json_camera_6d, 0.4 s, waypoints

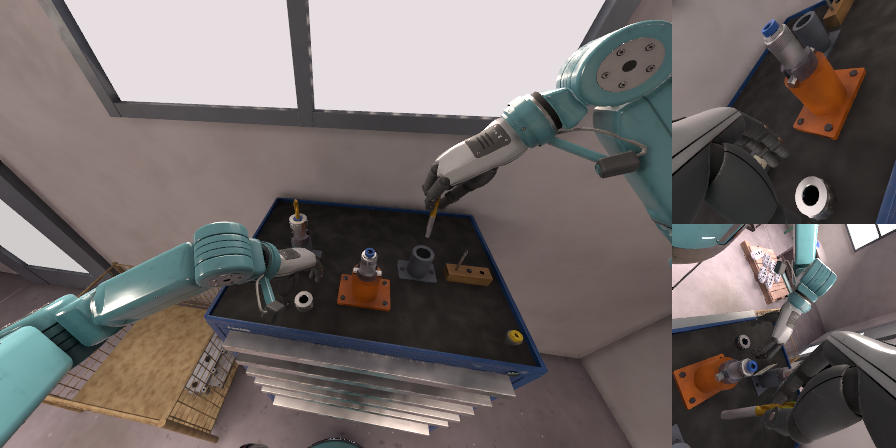R 170 -35 377, -5 50 87, -98 13 -14, 0, tips 15 37 124, 17 57 126, 6 45 62. L -71 139 476, 0 75 66, -61 52 -60, 68, tips 15 -5 124, 21 -88 126, 4 -88 125. Base. Camera 479, 0 -75 -66
{"right": {"position": [0.170, -0.035, 0.377], "rotation": [0.184, 0.858, -0.479, -0.981, 0.134, -0.138], "gripper": 0.000, "thumb": [0.015, 0.037, 0.124], "index": [0.017, 0.057, 0.126], "middle": [0.006, 0.045, 0.062]}, "left": {"position": [-0.071, 0.139, 0.476], "rotation": [0.793, 0.404, -0.457, -0.610, 0.520, -0.598], "gripper": 0.068, "thumb": [0.015, -0.005, 0.124], "index": [0.021, -0.088, 0.126], "middle": [0.004, -0.088, 0.125]}, "base": [0.000, 0.000, 0.000]}

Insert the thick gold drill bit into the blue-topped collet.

{"right": {"position": [0.067, -0.020, 0.372], "rotation": [0.230, 0.851, -0.472, -0.970, 0.161, -0.183], "gripper": 0.001, "thumb": [0.017, 0.047, 0.121], "index": [0.018, 0.047, 0.122], "middle": [0.006, 0.045, 0.062]}, "left": {"position": [-0.071, 0.138, 0.476], "rotation": [0.793, 0.403, -0.457, -0.610, 0.520, -0.598], "gripper": 0.068, "thumb": [0.015, -0.006, 0.124], "index": [0.021, -0.089, 0.126], "middle": [0.004, -0.088, 0.125]}, "base": [0.000, 0.000, 0.000]}
